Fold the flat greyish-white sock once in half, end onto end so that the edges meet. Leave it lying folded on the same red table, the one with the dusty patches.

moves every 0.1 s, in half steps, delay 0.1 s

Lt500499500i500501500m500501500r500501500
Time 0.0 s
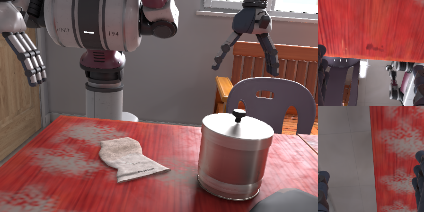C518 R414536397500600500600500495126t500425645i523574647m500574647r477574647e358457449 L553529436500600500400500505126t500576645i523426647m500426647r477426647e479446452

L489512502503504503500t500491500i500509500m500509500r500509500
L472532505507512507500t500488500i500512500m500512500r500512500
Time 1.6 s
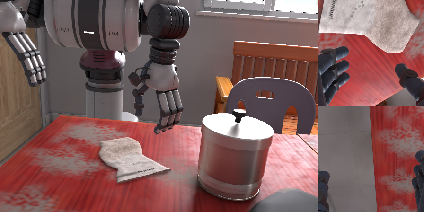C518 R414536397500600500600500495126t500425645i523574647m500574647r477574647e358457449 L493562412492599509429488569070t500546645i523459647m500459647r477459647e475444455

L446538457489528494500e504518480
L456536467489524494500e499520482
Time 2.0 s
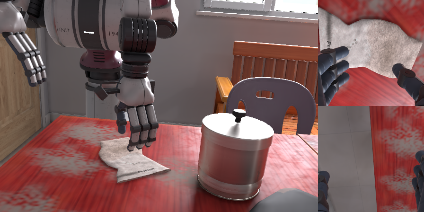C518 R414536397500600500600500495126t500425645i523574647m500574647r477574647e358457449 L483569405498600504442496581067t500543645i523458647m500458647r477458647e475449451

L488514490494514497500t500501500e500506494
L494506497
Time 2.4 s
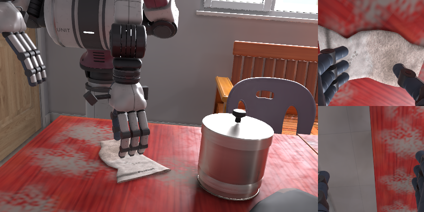C518 R414536397500600500600500495126t500425645i523574647m500574647r477574647e358457449 L479573402500600500450500587068t500543645i523458647m500458647r477458647e475451449

L500504500t500495500i500505500m500505500r500505500
L501508499t500488500i500512500m500512500r500512500
L501510499i500512500m500512500r500512500
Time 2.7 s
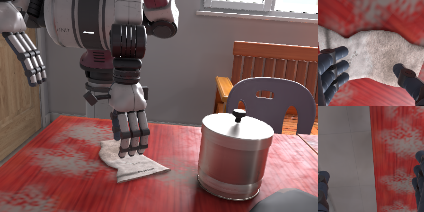C518 R414536397500600500600500495126t500425645i523574647m500574647r477574647e358457449 L479573402500600500450500587067t500543645i523458647m500458647r477458647e475451449

L501510499t500488500i500512500m500512500r500512500
L500510500t500497500i500501500m500501500r500501500
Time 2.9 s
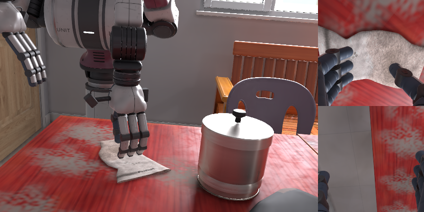C518 R414536397500600500600500495126t500425645i523574647m500574647r477574647e358457449 L479574402500600500450500587051t500536645i523467647m500467647r477467647e475452449

L501510501t500494498i500503499m500503499r500503499
L500510500t500499500i500501500m500501500r500501500
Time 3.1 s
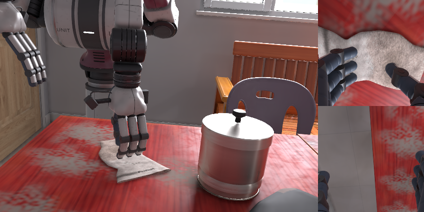C518 R414536397500600500600500495126t500425645i523574647m500574647r477574647e358457449 L480575402500600500450500587042t500531645i523471647m500471647r477471647e475452448

L500508500t500495499i500503500m500503500r500503500
L500508500t500498500
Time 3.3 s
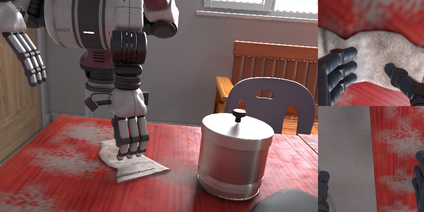C518 R414536397500600500600500495126t500425645i523574647m500574647r477574647e358457449 L480576402500600500450500587041t500530644i523471646m500471646r477471646e475453447

L500508500t500497500
L500508500t500494499i500503499m500503499r500503499
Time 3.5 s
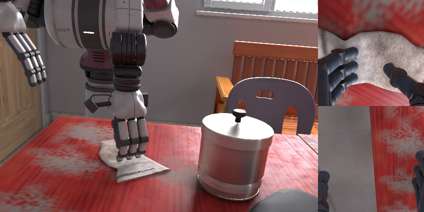C518 R414536397500600500600500495126t500425645i523574647m500574647r477574647e358457449 L480577402500600500450500587038t500528644i523473647m500473647r477473647e475454447

L500508500t500499500i500501500m500501500r500501500
L500508500t500496500i500503500m500503500r500503500
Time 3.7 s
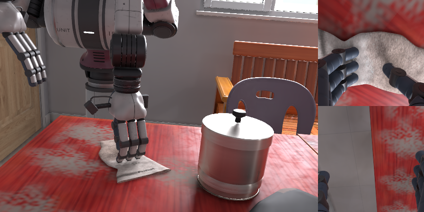C518 R414536397500600500600500495126t500425645i523574647m500574647r477574647e358457449 L480578402500600500450500587035t500526644i523473646m500473646r477473646e475454447

L500508500t500502501i500500501m500500501r500500501
L500506500
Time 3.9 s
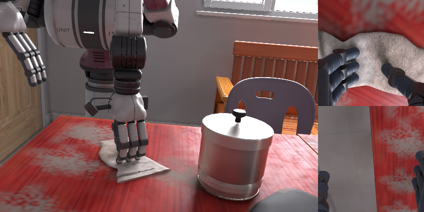C518 R414536397500600500600500495126t500425645i523574647m500574647r477574647e358457449 L480579402500600500450500587033t500525644i523474646m500474646r477474646e475455446

hold
Lt500502500
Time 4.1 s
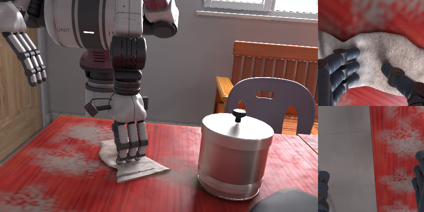C518 R414536397500600500600500495126t500425645i523574647m500574647r477574647e358457449 L480579402500600500450500587033t500525645i523475647m500475647r477475646e475455446

Lt500502500
Lt500502500i500499500m500499500
Le516502493
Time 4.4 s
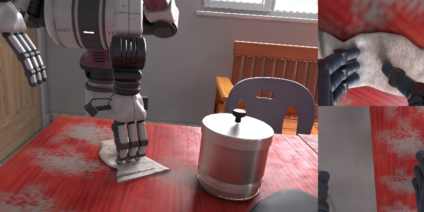C518 R414536397500600500600500495126t500425645i523574647m500574647r477574647e358457449 L480579402500600499450501587033t500526645i523475647m500475647r477475646e475455446

Le536496491
Le554496488
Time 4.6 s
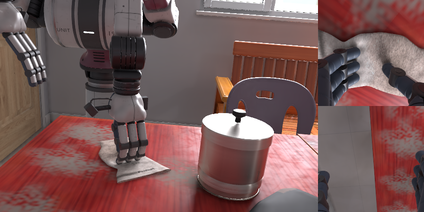C518 R414536397500600500600500495126t500425645i523574647m500574647r477574647e358457449 L480579402500600499450501587034t500527645i523475647m500475646r477475646e476455446

Lt500502501e560500485
Le560504485
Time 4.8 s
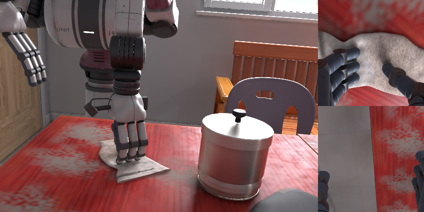C518 R414536397500600500600500495126t500425645i523574647m500574647r477574647e358457449 L480579402500600499450501587034t500527645i523475647m500475646r477475647e481454445

Lr500499501e557504488
Lm500499501e561508487
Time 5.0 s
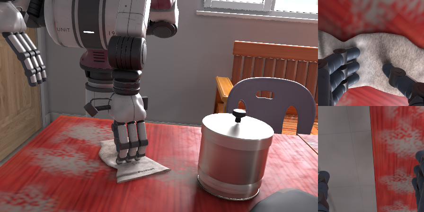C518 R414536397500600500600500495126t500425645i523574647m500574647r477574647e358457449 L480579402500600500450501587034t500527645i523475647m500475646r477475647e487454444

Lr500498500e563510488
Lt500502500e566512488
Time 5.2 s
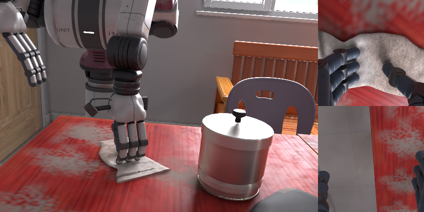C518 R414536397500600500600500495126t500425645i523574647m500574647r477574647e358457449 L480579402500600500450501587034t500527645i523475647m500475646r477475647e493454443

Le567520490
Le570522490
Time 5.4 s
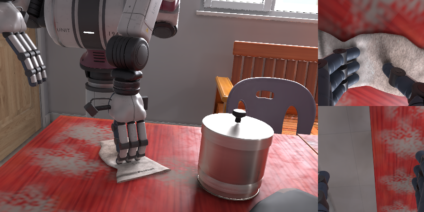C518 R414536397500600500600500495126t500425645i523574647m500574647r477574647e358457449 L480579402500600500450501587035t500527645i523475647m500475647r477474646e499455442

Le568530488
Lm500499500r500499501e578536490
